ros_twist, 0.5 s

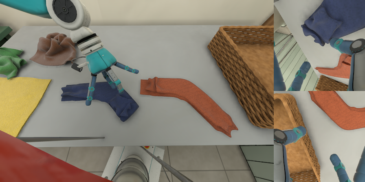R 403 -237 259, 0 -1 -100, 62 78 0, 60, tips 0 -37 124, 96 0 109, 0 36 123, -92 0 112. L 276 146 93, -27 -49 -83, 40 72 -56, 50, tips 0 32 123, 96 0 109, 0 -31 123, -94 0 110. Base. Head 20 60. Camera 138 23 374, 47 17 -87, 34 -94 0

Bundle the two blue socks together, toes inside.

right_twist: {linear: {x: 0.000, y: 0.000, z: 0.000}, angular: {x: 0.00, y: 0.00, z: 0.00}}
right_gripper: {position: 0.059}
right_thumb: {thumb_x: 0.000, thumb_y: 0.000, thumb_z: 0.000}
right_index: {index_x: 0.000, index_y: 0.000, index_z: 0.000}
right_middle: {middle_x: 0.000, middle_y: 0.000, middle_z: 0.000}
right_ring: {ring_x: 0.000, ring_y: 0.000, ring_z: 0.000}
left_twist: {linear: {x: -0.015, y: -0.030, z: -0.006}, angular: {x: 0.23, y: -0.10, z: 0.02}}
left_gripper: {position: 0.050}
left_thumb: {thumb_x: 0.000, thumb_y: 0.000, thumb_z: 0.000}
left_index: {index_x: 0.000, index_y: 0.000, index_z: 0.000}
left_middle: {middle_x: 0.000, middle_y: 0.000, middle_z: 0.000}
left_ring: {ring_x: 0.000, ring_y: 0.000, ring_z: 0.000}
cmd_vel: {linear: {x: 0.000, y: 0.000}, angular: {z: 0.000}}
head: {pan: 0.00, tilt: 0.00}
